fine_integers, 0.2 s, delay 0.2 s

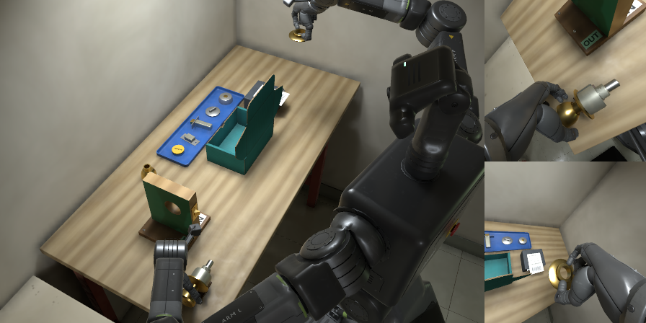R 552 -377 1191, 0 0 -100, 87 -49 0, 22, tips 17 21 107, 17 71 108, 7 45 63, -10 43 56, -22 41 51. L 323 337 841, -49 -13 -86, -83 -23 50, 66, tips 15 -6 125, 23 -88 126, 7 -88 126, -10 -40 66, -22 -40 59. Base. Camera -145 623 1939, 46 -49 -74, -73 -68 0
55211,-37661,119059,27058,15926,-69,2169,1667,2142,10682,1675,7097,10766,651,4526,6273,-1023,4279,5616,-2189,4149,5080,32327,33719,84050,21365,-16312,-4454,6643,1474,-620,12455,2331,-8776,12587,677,-8750,12584,-1008,-4024,6563,-2171,-3958,5902,0,0,0

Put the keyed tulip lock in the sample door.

55231,-37674,119074,27066,15930,-66,702,1734,2507,10494,1771,6509,10572,654,4488,6294,-1058,4226,5595,-2135,4110,5108,32217,33636,84039,20497,-15789,-5275,6688,1464,-633,12456,2325,-8772,12589,673,-8767,12586,-1012,-4006,6523,-2139,-3957,5842,-7,-1,0
